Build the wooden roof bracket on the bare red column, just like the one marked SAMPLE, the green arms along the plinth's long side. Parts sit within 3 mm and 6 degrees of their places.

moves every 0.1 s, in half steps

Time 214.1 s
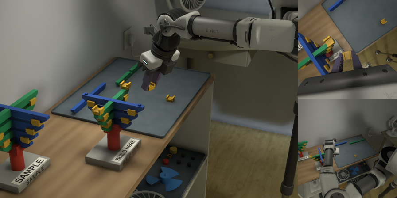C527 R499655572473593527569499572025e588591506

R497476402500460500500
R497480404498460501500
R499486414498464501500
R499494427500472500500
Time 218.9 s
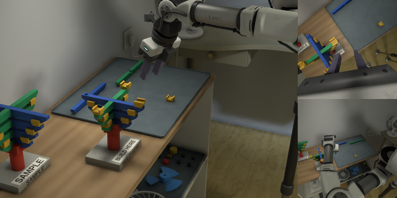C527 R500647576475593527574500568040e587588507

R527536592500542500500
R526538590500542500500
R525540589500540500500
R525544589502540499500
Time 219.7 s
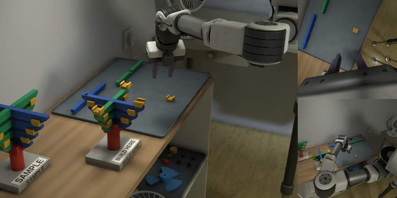C527 R510664611495593536599499517040e561598513

R523554581500542500500
R524558578500540500500
R523560575502540499500e431550546
R522564571502540499500
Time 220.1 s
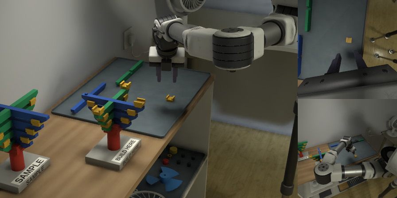C527 R515676626505593537599499488040e545606523

R520568565500540500500
R518566553501536502500
R515562537501528502500
R507548521500518500500
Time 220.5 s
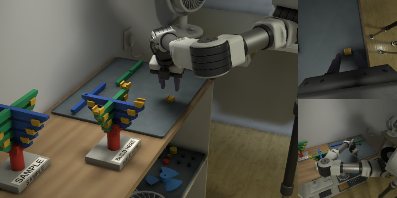C527 R519689637514593535593500464040e535615532

R503534509
R499520503
R500508500501500502500
hold
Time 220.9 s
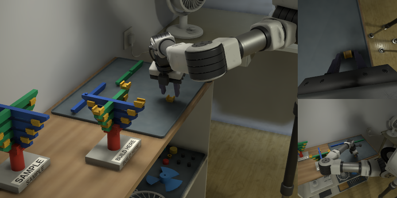C527 R519694639515593534592499460040e533618534

hold
hold
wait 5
R500508500
R500516500
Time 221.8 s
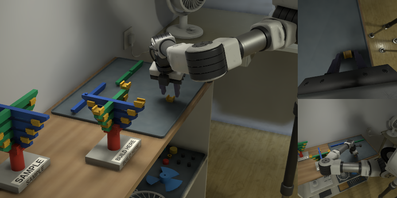C527 R519695638515593534592500460040e533618534

R500522500
R500522500
R498516501
R498512501
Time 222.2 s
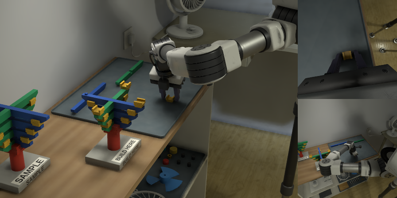C527 R519698639515593534592500460040e533620535

hold
R500504500
hold
R500500500500500500460
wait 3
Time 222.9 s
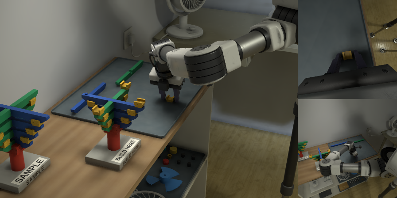C527 R519699639515593534592500460040e533620535

hold
hold
hold
hold
R500494500
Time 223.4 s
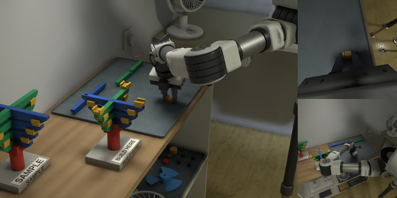C527 R519699639515593534592500460025e533620535

R500482500
R496462493500496500500
R488442483500486500500
R477428468500476500500
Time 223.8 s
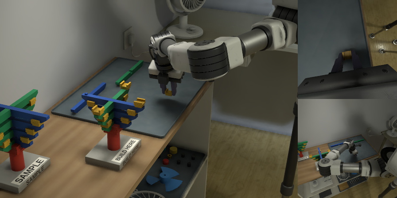C527 R517690636513593535594500466025e534616533

R468424454500468500500
R460428444500462500500
R459432440500460500500
R456436437500458500500
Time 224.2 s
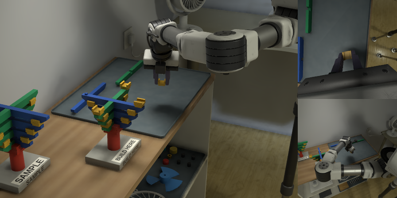C527 R511678627504593537599500488025e543607524

R453438434500458500500
R452442432500458500500
R451444430500460500500
R451448430500460500500
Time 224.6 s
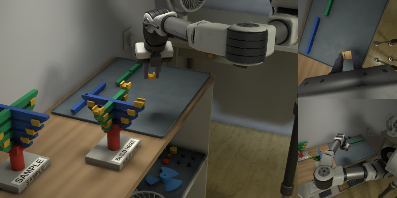C527 R500665612493593536598500520025e554600517

R451448428500460500500
R450452426500460500500
R447452425500460500500
R447456423500458500500
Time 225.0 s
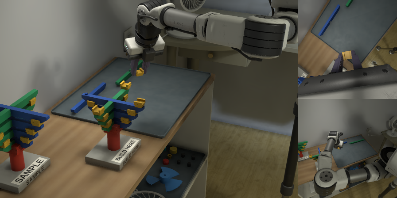C527 R490655597483593533589500546025e562594514

R447458423500458500500
R448462420500458500500
R446464421500460500500
R446470419500460500500
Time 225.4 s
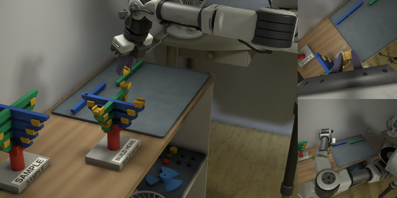C527 R480648583475593528574500567025e567589513

R445476417498460501500
R446488415498460501500
R447500417498460501500
R456518430501464502500
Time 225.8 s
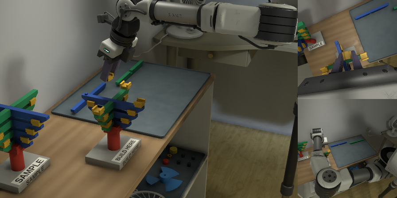C527 R470645566469593519553500585025e568586513

R469536451501472502500
R483542474500482500500
R492532490
R497518499
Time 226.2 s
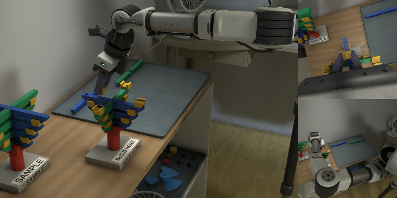C527 R465653560466593515540500592025e566588513

R501508502
hold
hold
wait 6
R485502505
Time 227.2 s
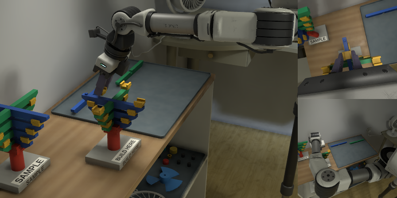C527 R465653560466593515540500591025e566589513

R470502512500498500500
R456504519
R454504520
R461504515
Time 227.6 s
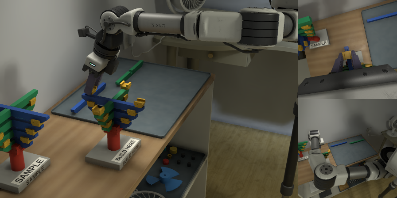C527 R458654563467593515540500592025e559590517

R474502511499500503500
R487502504
R494504502
R498506501
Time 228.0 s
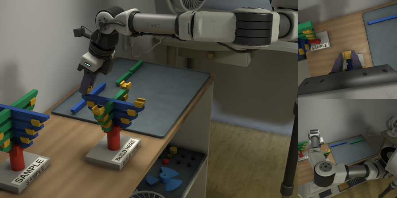C527 R454655564466593514540501592025e556590518

R500506500
R500506500
R502506499
hold
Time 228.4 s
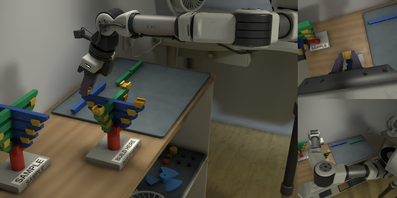C527 R454656564466593514540501592025e556591518

R500504500
hold
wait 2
R500500500500500500515
hold
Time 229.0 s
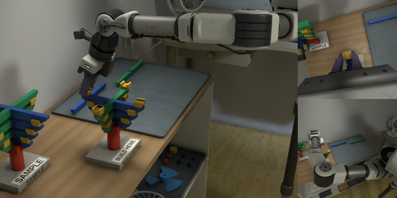C527 R454656564466593514540501592025e555591518

hold
hold
R500496500
R500486500
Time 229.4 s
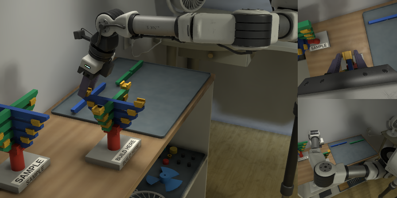C527 R454656564466593514540501592040e555591518

R501474504500502500488
R504462520500506500500
R508454544500512500500
R516464581500522500500
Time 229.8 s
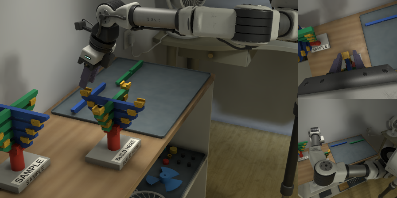C527 R455649568466593515543501590028e555588519

R523482606500532500500
R526502622502538499500
R524510623502538499500
R525516625500540500500
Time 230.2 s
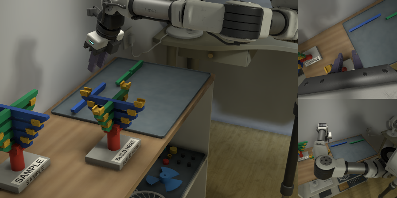C527 R460648590471593523563500578028e549588523

R526520622500540500500
R527524620500540500500
R527526620500538500500
R525528620500538500500
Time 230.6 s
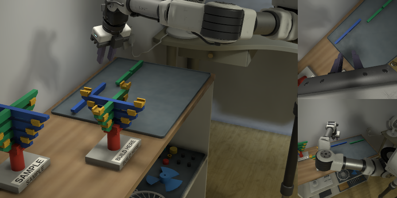C527 R464652611477593529580501560028e539591531

R525530620502538499500
R527534618502538499500
R528536617500540500500
R526536616500540500500
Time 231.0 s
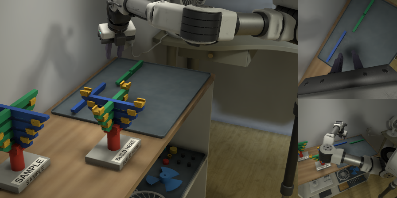C527 R470659638487593535594500534028e528597543

R525538614500538500500
R525540614500538500500
R527544613500538500500
R527546611502538499500
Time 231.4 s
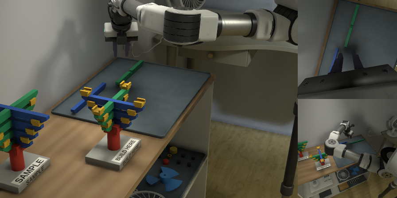C527 R474666658496593536599500511028e518603560

R526548609502538499500
R525550608500538500500
R525554606500538500500
R523560595500536500500
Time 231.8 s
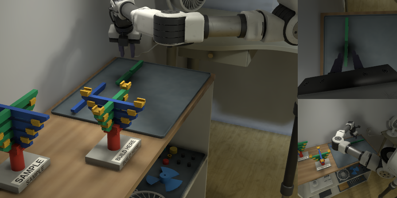C527 R480677682508593536598499481028e512612580

R520560584502534499500
R515558563501526502500
R510550543501518502500
R505538522501510502500
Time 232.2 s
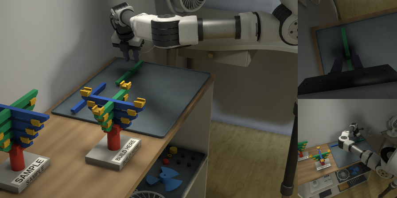C527 R483688696515593534593499462028e512620595

R503526508
R501514502
hold
hold
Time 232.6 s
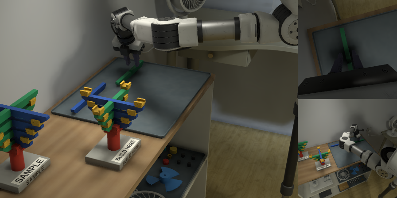C527 R484692697515593534592500460028e512622596

hold
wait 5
R498510501
R498520501
R498528501
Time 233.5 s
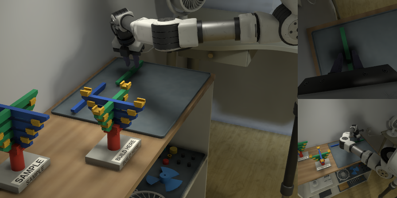C527 R483694697515593534592500460028e512623597

R498526501
R498520501
R500514500
hold
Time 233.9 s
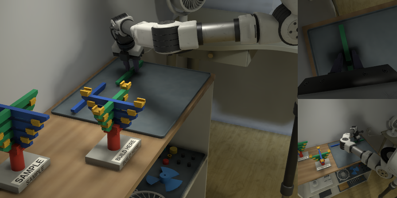C527 R483698697515593534592500460028e512625598

R500504500
hold
R500502500500500500472
R500500500
hold
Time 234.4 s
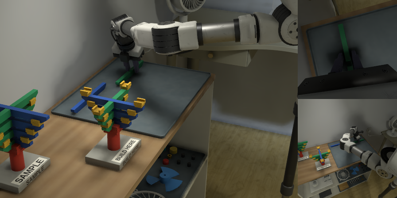C527 R483698697515593534592500460020e512626598

hold
hold
hold
R500492500
R499480498
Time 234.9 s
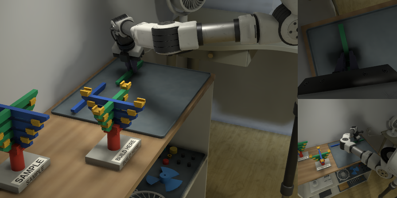C527 R483698697515593534592500460013e512626598

R499460490
R497438473
R498422450
R496418425
